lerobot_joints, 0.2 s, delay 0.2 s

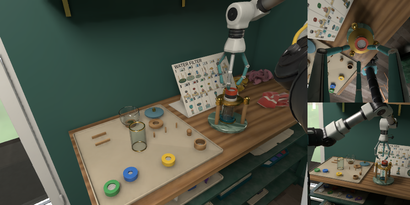R joints 38 137 -79 95 -53 62 -9, 121 -707 225, 0 0 -100, -79 62 0, 66, tips 0 -40 200, 33 19 199, -34 20 199. Torso joints 389. Base. Camera 197 157 575, 28 -84 -47, -96 -29 -6
{"j1.pos": 38.3, "j2.pos": 137.2, "j3.pos": -78.9, "j4.pos": 95.4, "j5.pos": -52.5, "j6.pos": 61.6, "j7.pos": -9.4, "grip.pos": 37, "thumb_x.pos": 0.0, "thumb_y.pos": -39.8, "thumb_z.pos": 199.8, "index_x.pos": 33.4, "index_y.pos": 19.2, "index_z.pos": 199.4, "middle_x.pos": -34.0, "middle_y.pos": 19.7, "middle_z.pos": 199.2, "t1.pos": 389.4, "forward.pos": 0.0, "left.pos": 0.0, "turn_left.pos": 0.0}

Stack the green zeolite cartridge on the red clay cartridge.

{"j1.pos": 32.8, "j2.pos": 137.2, "j3.pos": -68.9, "j4.pos": 107.9, "j5.pos": -55.0, "j6.pos": 58.0, "j7.pos": 6.1, "grip.pos": 38, "thumb_x.pos": 0.0, "thumb_y.pos": -39.7, "thumb_z.pos": 199.9, "index_x.pos": 33.4, "index_y.pos": 19.3, "index_z.pos": 199.5, "middle_x.pos": -33.5, "middle_y.pos": 19.2, "middle_z.pos": 199.3, "t1.pos": 389.4, "forward.pos": 0.0, "left.pos": 0.1, "turn_left.pos": 0.0}
